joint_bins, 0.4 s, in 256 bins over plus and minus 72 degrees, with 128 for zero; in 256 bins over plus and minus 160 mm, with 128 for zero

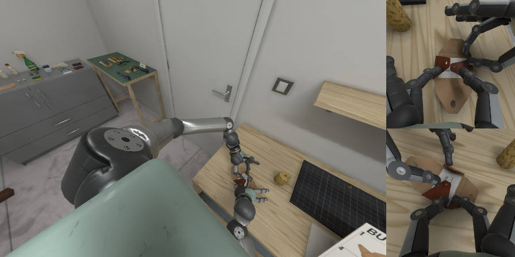R joints 2 7 -59 99 42 -52 79, 477 52 25, 68 18 -71, 41 -90 16, 5, tips 0 -12 145, 23 103 129, 0 11 147, -23 103 129. L joints 45 35 -58 73 -68 4 106, 527 95 44, -6 -65 -76, -99 10 0, 33, tips 0 25 145, 23 -102 129, 0 -26 147, -23 -101 131. Torso joints 848. Base. Head 48 47. Camera 106 60 754, 46 51 -73, 74 -67 0

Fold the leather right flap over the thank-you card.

128 128 128 128 128 128 128 25 128 128 128 128 128 128 128 128 128 128 128 128 126 128 127 126 130 127 125 89 128 132 128 128 128 128 128 123 128 128 128 128 128 128 128 128 128 128
